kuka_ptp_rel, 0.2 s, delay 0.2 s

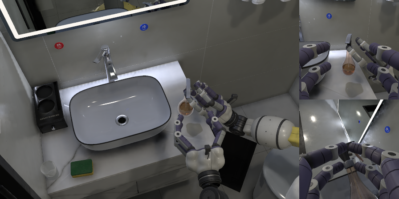R joints 58 26 -91 56 -125 -74 -42, 911 -136 859, 40 63 66, 91 -22 -34, 2, tips 29 -16 231, 29 11 229, -29 26 234, -29 -27 234. L joints 25 8 -57 116 -42 -61 145, 746 -69 883, 97 -23 0, -23 -97 0, 100, tips 29 63 235, 29 -63 234, -29 -63 235, -29 63 235. Torso joints 513. Camera 144 326 2032, 55 -18 -81, -34 -94 -3

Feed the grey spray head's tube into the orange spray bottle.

R: PTP_REL {A1 -0.15, A2 -0.04, A3 -0.01, A4 -0.05, A5 -0.06, A6 -0.13, A7 -0.08}
R: GRIP(45.0)
R: SET_thumb({thumb_x 0.0, thumb_y -2.7, thumb_z 0.1})
R: SET_index({index_x 0.0, index_y 1.9, index_z 0.2})
R: SET_middle({middle_x 0.0, middle_y 3.8, middle_z 0.2})
R: SET_ring({ring_x 0.0, ring_y -2.4, ring_z 0.0})
L: GRIP(100.1)
